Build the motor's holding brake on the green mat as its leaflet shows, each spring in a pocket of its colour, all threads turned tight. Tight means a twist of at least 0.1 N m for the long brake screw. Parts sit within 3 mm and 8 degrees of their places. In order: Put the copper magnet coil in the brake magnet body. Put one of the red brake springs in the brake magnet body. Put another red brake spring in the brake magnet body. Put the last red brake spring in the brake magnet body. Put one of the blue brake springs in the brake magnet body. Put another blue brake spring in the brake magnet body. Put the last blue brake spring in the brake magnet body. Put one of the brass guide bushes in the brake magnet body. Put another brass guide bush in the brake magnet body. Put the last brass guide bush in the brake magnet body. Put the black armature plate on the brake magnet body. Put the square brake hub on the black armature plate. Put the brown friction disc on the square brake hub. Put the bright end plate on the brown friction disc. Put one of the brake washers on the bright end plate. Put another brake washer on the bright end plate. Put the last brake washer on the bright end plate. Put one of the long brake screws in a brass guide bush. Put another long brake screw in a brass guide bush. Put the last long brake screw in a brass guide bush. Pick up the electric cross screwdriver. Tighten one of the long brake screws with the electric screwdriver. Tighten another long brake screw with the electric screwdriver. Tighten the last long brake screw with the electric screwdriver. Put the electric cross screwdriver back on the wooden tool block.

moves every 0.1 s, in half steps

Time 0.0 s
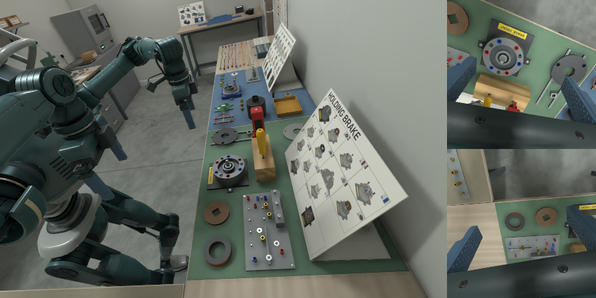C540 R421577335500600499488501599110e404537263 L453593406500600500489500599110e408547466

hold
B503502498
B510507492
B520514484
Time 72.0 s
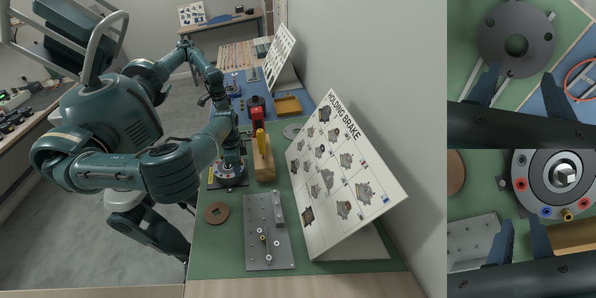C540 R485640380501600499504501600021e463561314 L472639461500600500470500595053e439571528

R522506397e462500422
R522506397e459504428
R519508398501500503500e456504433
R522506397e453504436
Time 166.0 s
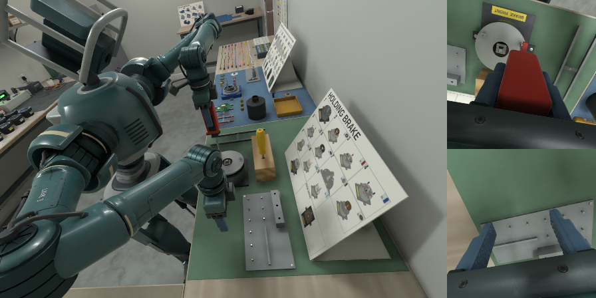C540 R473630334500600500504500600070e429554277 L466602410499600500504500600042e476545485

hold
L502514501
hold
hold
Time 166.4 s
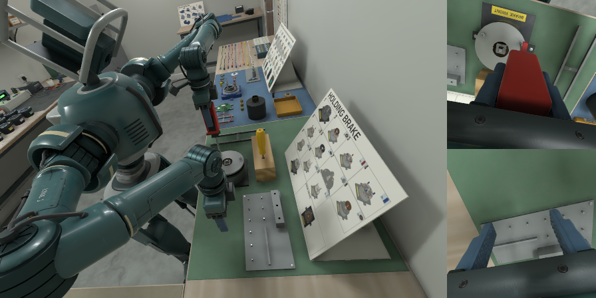C540 R473630334500600500504500600070e429554277 L466602410499600500504500600042e476545485

L500514500
hold
hold
L502514501
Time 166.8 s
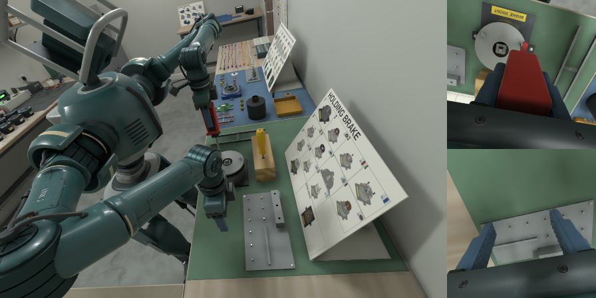C540 R473630334500600500504500600070e429554277 L466602410499600500504500600042e476545485

hold
hold
hold
L500514500
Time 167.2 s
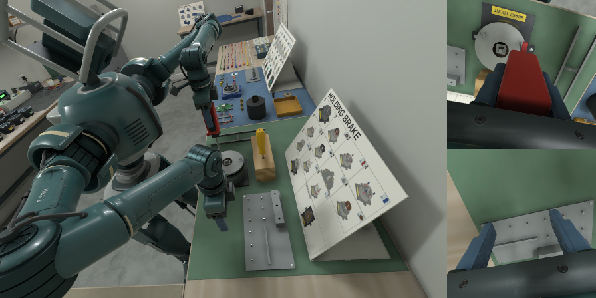C540 R473630334500600500504500600070e429554277 L466602410499600500504500600042e476546485

hold
hold
hold
hold
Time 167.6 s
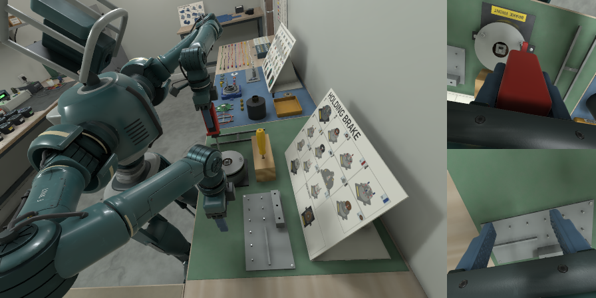C540 R473630334500600500504500600070e429554277 L466602410499600500504500600042e476546485

hold
hold
L500514500
hold
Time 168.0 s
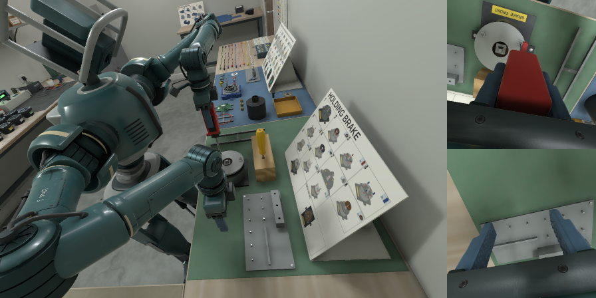C540 R473630334500600500504500600070e429554277 L466602410499600500501500600042e476545485

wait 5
L502516501
hold
hold
hold
L500508500500500500500
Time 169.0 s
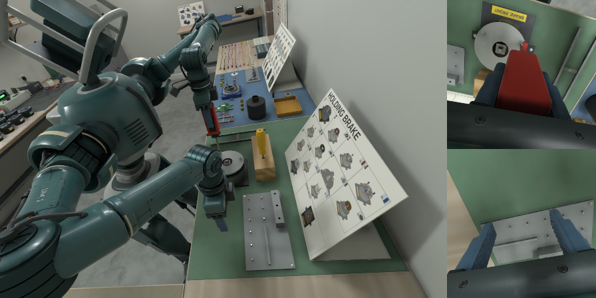C540 R473630334500600500504500600070e429554277 L466602410499600500502500600042e476546485

L500502500500496500500
L500494500500496500500
L503486499
L517476488
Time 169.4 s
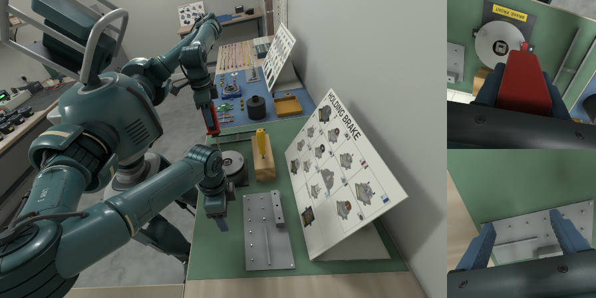C540 R473630334500600500504500600070e429554277 L467601410499600500500500600042e476545485

L536472475500502500500
L557480463500504500500e509492467
L568492455500506500500e513498458
L563498459e514504460
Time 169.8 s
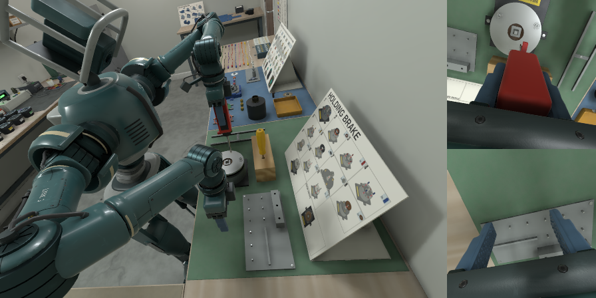C540 R473630334500600500504500600070e429554277 L479598402498600500503500600042e478544478

L550500468e511506468
L531506481499502497500e507506481
L513510491e504506491
L504508497e502502496
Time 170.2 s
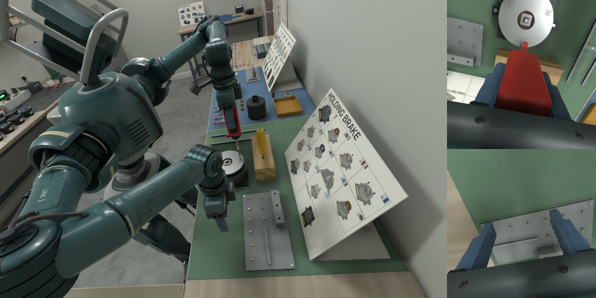C540 R473630334500600500504500600070e429554277 L485599398499600500504500600042e480546473

hold
L500498500
hold
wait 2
L500504500
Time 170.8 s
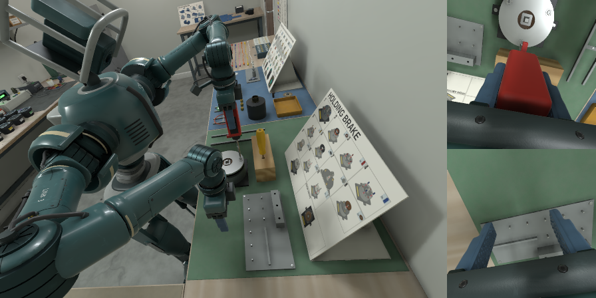C540 R474630334500600500504500600070e429554277 L485599398499600500504500600042e480546473

L498508499
L498512499
L500510500
L500508500
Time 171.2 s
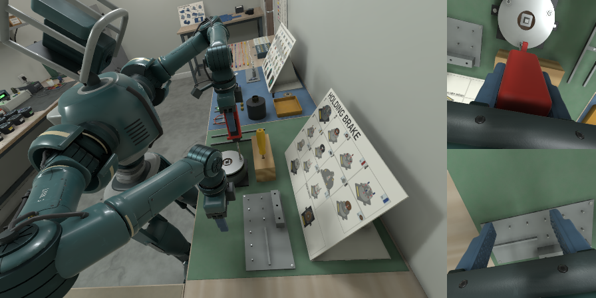C540 R473630334500600500504500600070e429554277 L485601398499600500504500600042e481547473

L500510500
hold
L501512498
hold
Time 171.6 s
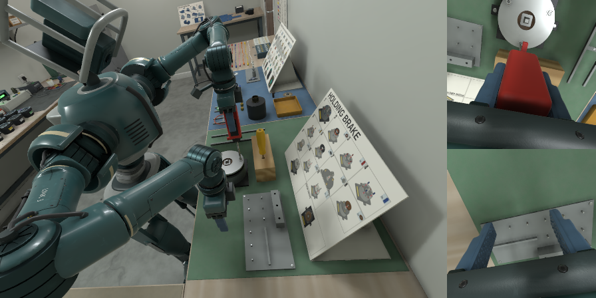C540 R473630334500600500504500600070e429554277 L485602398499600500504500600042e481547473

hold
hold
L502512501
hold
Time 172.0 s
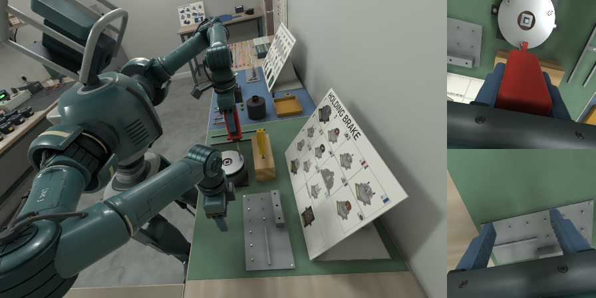C540 R473630334500600500504500600070e429554277 L485602398499600500504500600042e481547473

L500512500
L500512500
hold
hold
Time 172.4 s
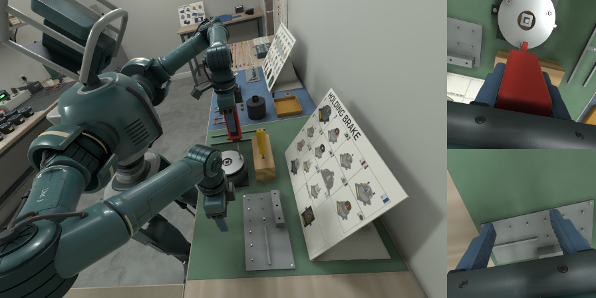C540 R473630334500600500504500600070e429554277 L485602398499600500504500600042e481547473

L502512501
hold
hold
L500512500
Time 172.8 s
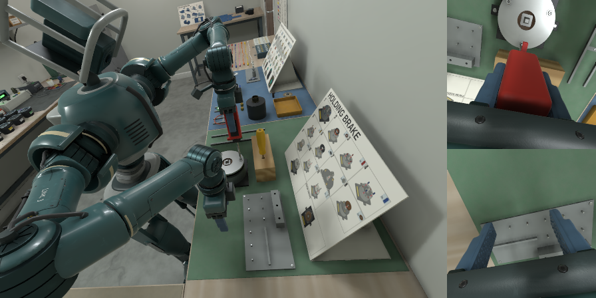C540 R473630334500600500504500600070e429554277 L485602398499600500504500600042e481547473

hold
L500512500
hold
hold
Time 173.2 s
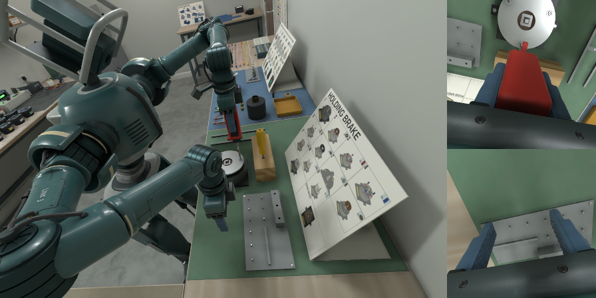C540 R473630334500600500504500600070e429554277 L485602398499600500504500600042e481547473

hold
L500512500
hold
hold
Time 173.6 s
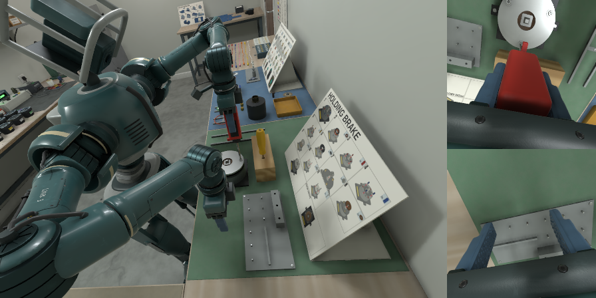C540 R473630334500600500504500600070e429554277 L485602398499600500504500600042e481547473

hold
L502512501
hold
hold
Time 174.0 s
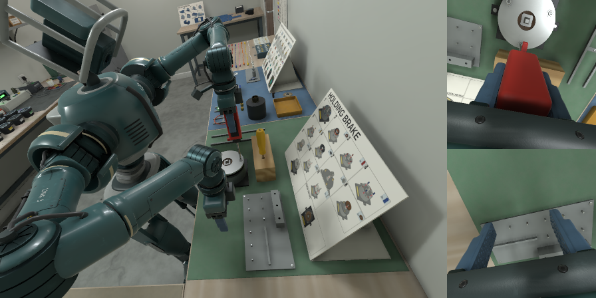C540 R473630334500600500504500600070e429554277 L485602398499600500503500600042e481547473

hold
L500514500
hold
hold
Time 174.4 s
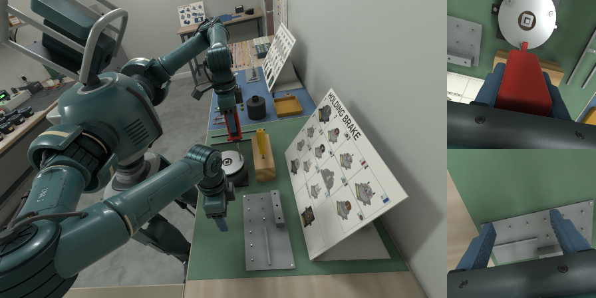C540 R473630334500600500504500600070e429554277 L485602398499600500501500600042e481547473

hold
hold
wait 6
L500508500500500500500
L500500500500496500500
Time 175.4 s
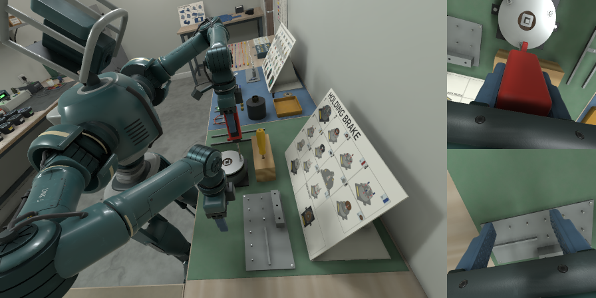C540 R473630334500600500504500600070e429554277 L485602398499600500501500600042e481547473

L500494500
L501484503
L509470509
L520466518
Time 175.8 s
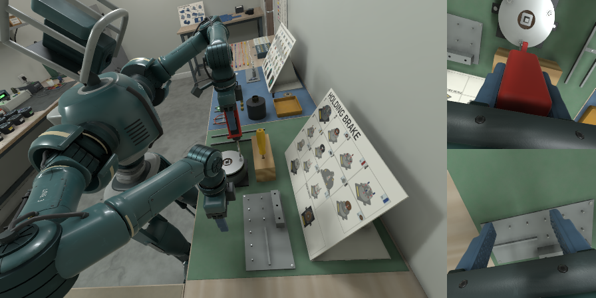C540 R473630334500600500504500600070e429554277 L486599399499600500500500600042e480546474

L540482537500502500500
L558500551
L566510558500504500500
L562510556500504500500e492512536
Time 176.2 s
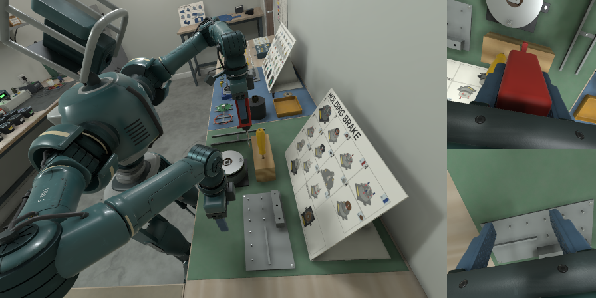C540 R474630334500600500504500600070e429554277 L497598409499600500502500600042e479548482

L551508546
L541506535500502500500
L526508524
L514506513
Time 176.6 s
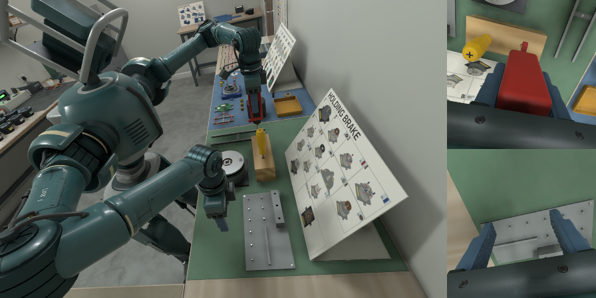C540 R474630334500600500504500600070e429554277 L506600417499600500504501600042e478551486

L505502504
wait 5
L498498499
hold
hold
hold
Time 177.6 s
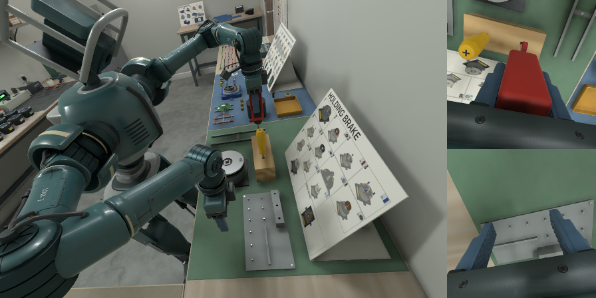C540 R474630334500600500504500600070e429554277 L507601417499600500504500600042e478551487

L500504500
L500512500
L500514500
L500510500
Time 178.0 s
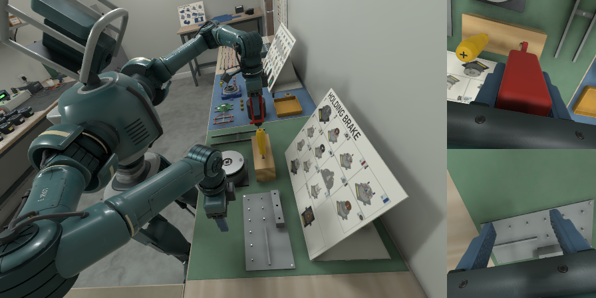C540 R474630334500600500504500600070e429554277 L507603417499600500504500600042e478552487

L500506500
L500504500
L500502500
hold
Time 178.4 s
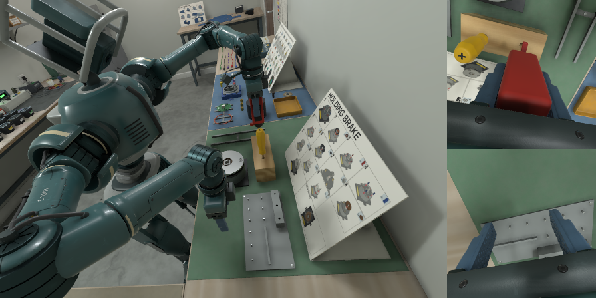C540 R474630334500600500504500600070e429554277 L507605417499600500504500600042e478553487

hold
L498508499
L498518499
L500534500
L500544500
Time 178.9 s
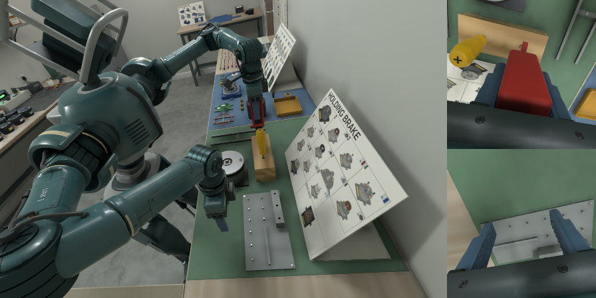C540 R473630334500600500504500600070e429554277 L507609417499600500504500600042e478555487

L500546500
L498542499
L498528499
L498518499
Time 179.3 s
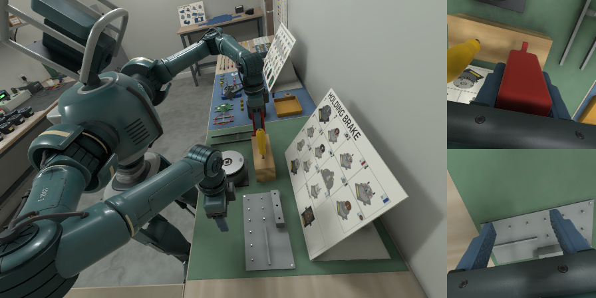C540 R474630334500600500504500600070e429554277 L507618417499600500504500600042e479559487

L500508500
L500504500500500500520
hold
hold
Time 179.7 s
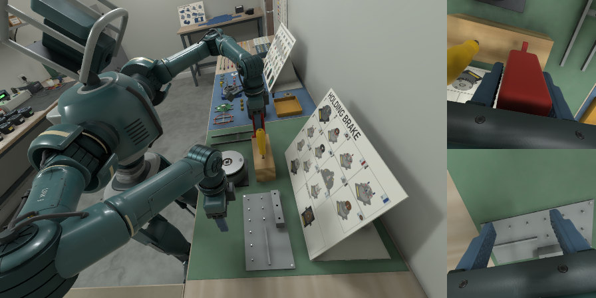C540 R473630334500600500504500600070e429554277 L507619417499600500504500600051e479559487

hold
hold
hold
hold
L500492500
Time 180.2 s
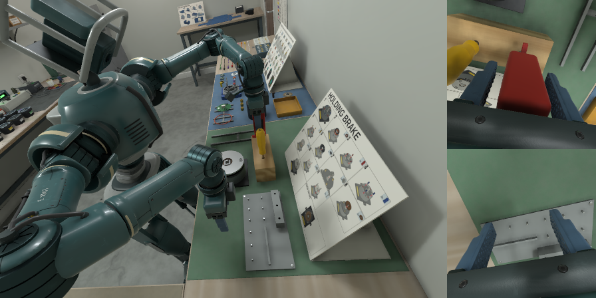C540 R473630334500600500504500600070e429554277 L507619417499600500504500600062e479559487

L500480500e497482496
L500458500
L500440500
L500428500
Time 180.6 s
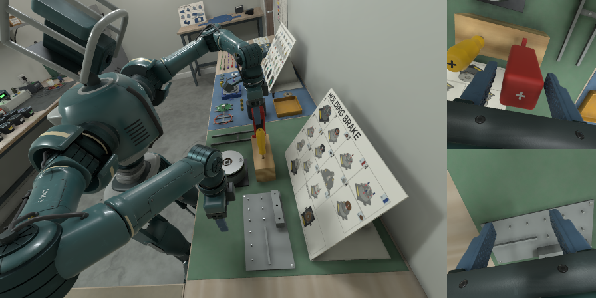C540 R473630334500600500504500600070e429554277 L507611417499600500503500600062e478555487

L496422500
L481428502
L462442506
L431468514
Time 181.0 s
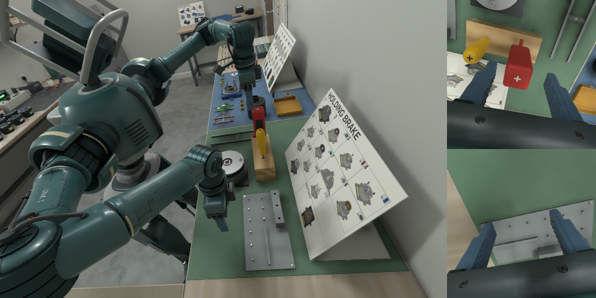C540 R473630334500600500504500600070e429554277 L502596418499600500504500600062e476549488

L408488516e478488538
L407498518e477488535
L422500516e480492528
L445502509e487496518
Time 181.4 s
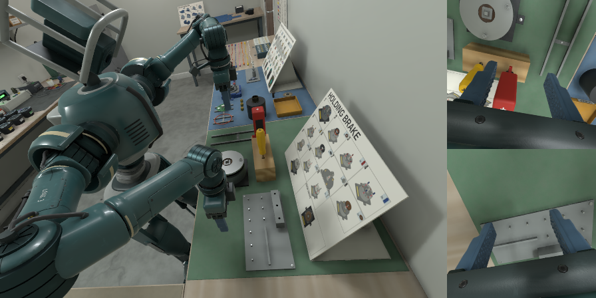C540 R473630334500600500504500600070e429554277 L482594422500600500504500600062e471547495

L466502506
L483502503
hold
hold
hold
